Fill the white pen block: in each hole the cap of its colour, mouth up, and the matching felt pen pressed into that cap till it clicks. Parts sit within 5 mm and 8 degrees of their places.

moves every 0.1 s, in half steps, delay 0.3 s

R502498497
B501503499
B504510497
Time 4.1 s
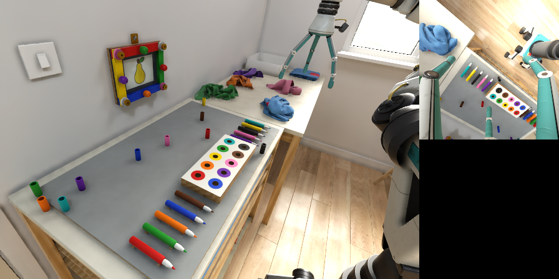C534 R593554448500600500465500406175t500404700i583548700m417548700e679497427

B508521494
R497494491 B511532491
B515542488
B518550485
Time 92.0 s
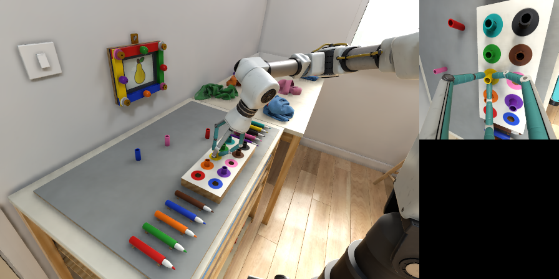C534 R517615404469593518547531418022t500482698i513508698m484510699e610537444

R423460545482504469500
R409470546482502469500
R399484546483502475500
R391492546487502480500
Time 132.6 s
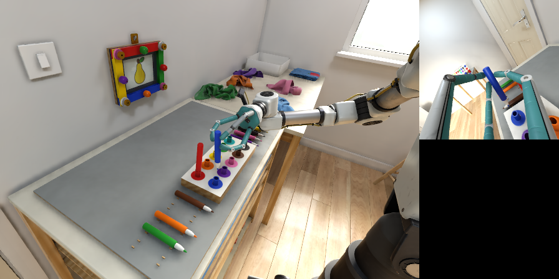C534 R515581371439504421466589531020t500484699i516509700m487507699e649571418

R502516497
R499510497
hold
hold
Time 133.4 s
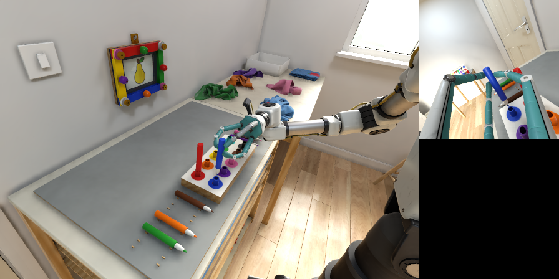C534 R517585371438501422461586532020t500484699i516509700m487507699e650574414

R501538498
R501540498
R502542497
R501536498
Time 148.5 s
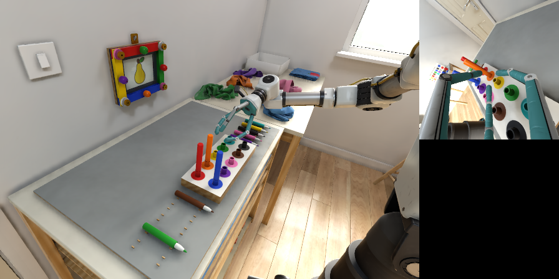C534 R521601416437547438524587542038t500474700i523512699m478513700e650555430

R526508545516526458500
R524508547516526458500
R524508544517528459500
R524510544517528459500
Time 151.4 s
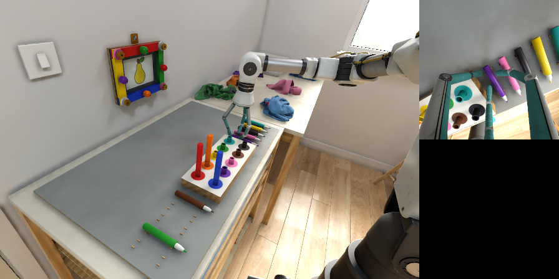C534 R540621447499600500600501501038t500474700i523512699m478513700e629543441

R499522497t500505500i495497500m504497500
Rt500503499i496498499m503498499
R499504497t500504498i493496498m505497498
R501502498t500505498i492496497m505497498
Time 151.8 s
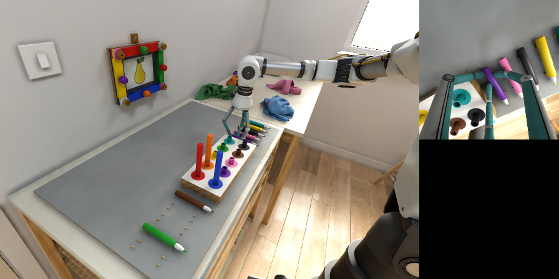C534 R540626447500600500600500501025t500481700i517510700m483509700e628544441

R502498497
R500480496498496503500i493496498m504499499
R500458496496490507500
R497438491491480513500
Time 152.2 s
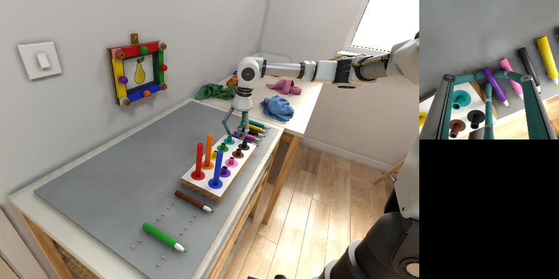C534 R539626447500600500600500501021t500483699i516509699m485507698e628544441

R493430481489472521500
R491432470485468526500
R491436463483466530500t500502500i494494498m504501499
R487440458482464531500
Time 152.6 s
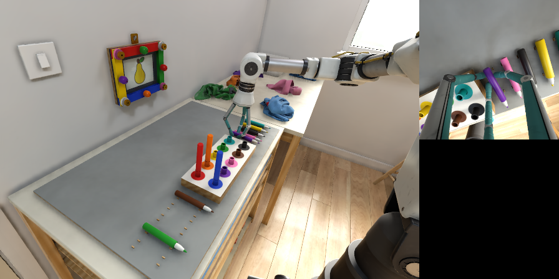C534 R539619446494600496599506509020t500484698i515510700m485507698e632541442

R486444455481464533500
R484448451482466536500
R485452450482468536500t500503499i493496498m503499499
R483454446481470537500
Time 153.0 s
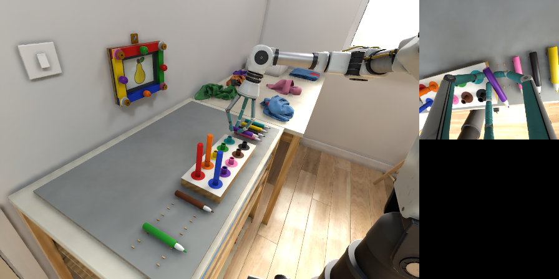C534 R536609439480597485593524527021t500484699i516509700m486507698e639536442

R483456446481470537500
R482460443479470539500
R482462443481472540500
R483464439481474540500
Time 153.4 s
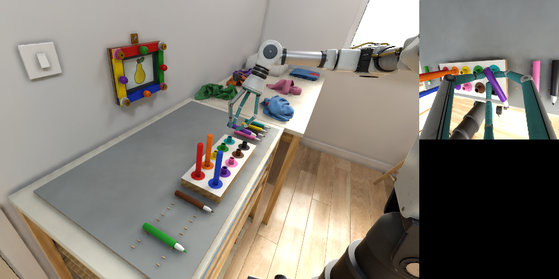C534 R532601430465589470581545539020t500484699i516509700m486507698e646533441

R483464439480476542500
R484466437482476543500
R483470439482478543500i493495498
R484472437483478544500e521548475
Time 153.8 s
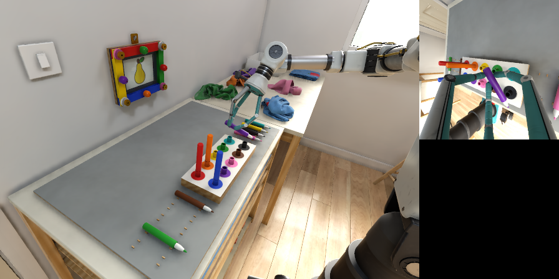C534 R529595420453576455562565544020t500484699i516509700m486507698e651532439

R484474437482480546500
R485476435484480547500m504500500
R486478436486482548500
R488480437488484547500
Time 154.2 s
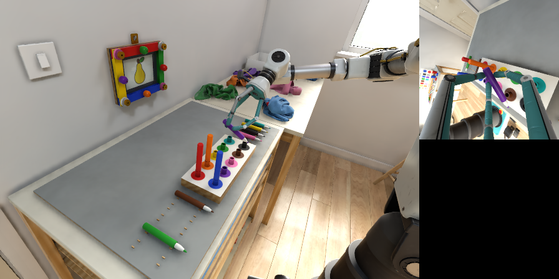C534 R525589409443558442539581543020t500484699i516509700m486507698e654538436

R490484439488484547500
R491486440490486548500
R495490442492486549500
R498492444493488551500
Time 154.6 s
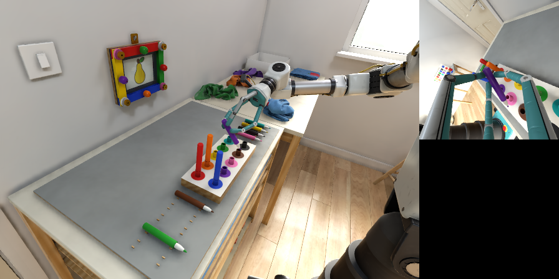C534 R523585399437538433513591539020t500484699i516509700m486507699e656551429

R502496446496488550500
R507500449497490548500
R509502456498492544500
R513506465500494533500m505501499
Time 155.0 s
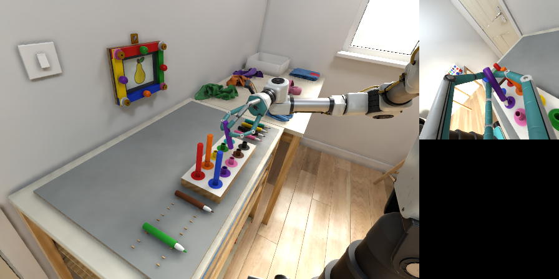C534 R522583390434517427485592535020t500484699i516509700m486507699e656566419

R514508475501496524500
R510510485
R505514492500498507500i493496498m503499499
R503514495
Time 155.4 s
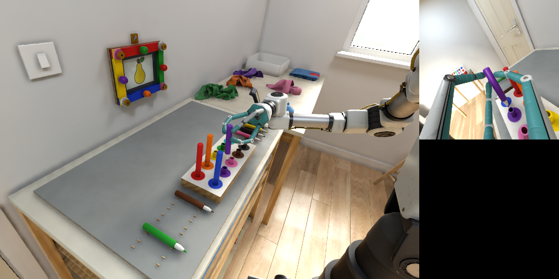C534 R524582384435503424465587534020t500484699i516509700m486507699e655575410

R500514496
hold
hold
hold
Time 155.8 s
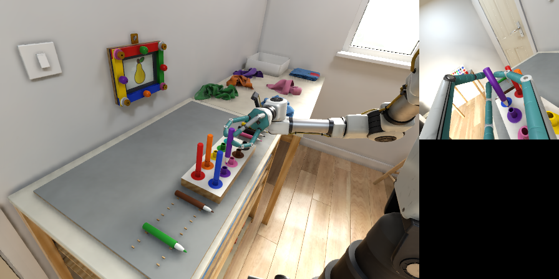C534 R524585383435501424462586533020t500484699i516510700m486507699e655577407

hold
R499508497502500501500
R498518496
R498530496502500504500
R498536496
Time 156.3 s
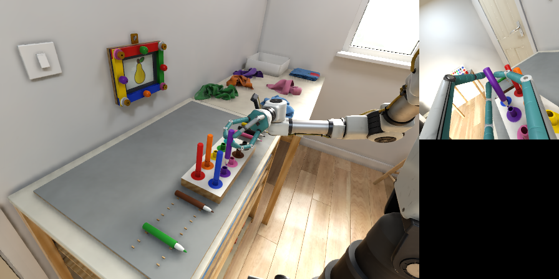C534 R524586383435501424462586533020t500484699i516510700m486507699e655577407

R500540496
R499542497
R501536498i493495498m504501499
R501526498
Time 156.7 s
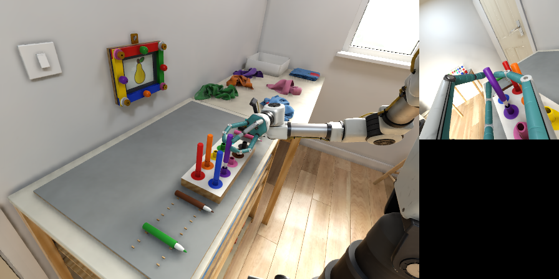C534 R524591383435500424460585534020t500484699i516510700m486507699e653579405

hold
hold
R499500497501500498500
R499500497
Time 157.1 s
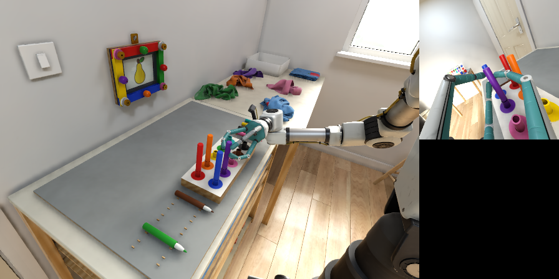C534 R524596383435500424460585534020t500484699i516509700m486507699e652581404

hold
hold
hold
R501498498t500501500i496498499m501501500
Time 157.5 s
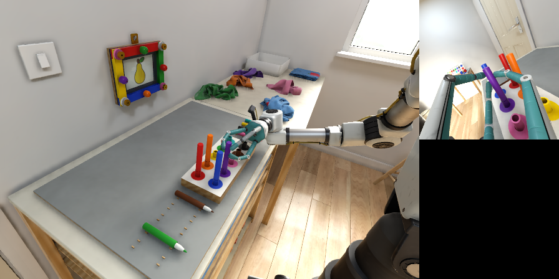C534 R524597383435501424461585534020t500484699i517508700m487506699e652581404

R503498499t500499500i499500500m500501500
R504498500i501501500m499501500
R504498500t500498500i501501500m498501500
R504498500t500498500i502501500m498502500
R504498505t500497500i502501500m497502500
R508496517500502493500t500493500i505503499m493505500
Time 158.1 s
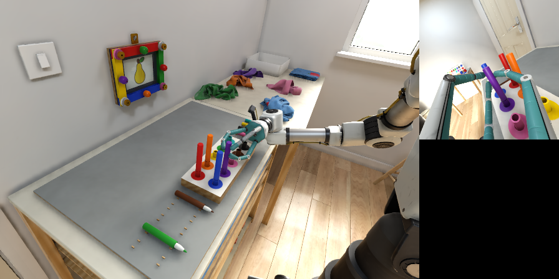C534 R524597383435501424461585534022t500483699i518509700m486507699e652581404

R512494534501504484500i503503499
R519494555501508472500m495504501
R525496576502510463500t500498501e530432560
R529502591502512456500
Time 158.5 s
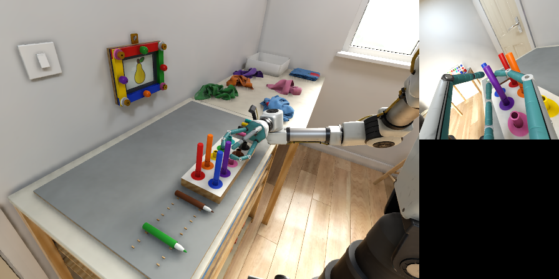C534 R525597385435502424462586534033t500477699i522511700m481510699e653579405

R531504603504514453500
R531508611507514452500
R532510616509516453500
R533512619509516453500
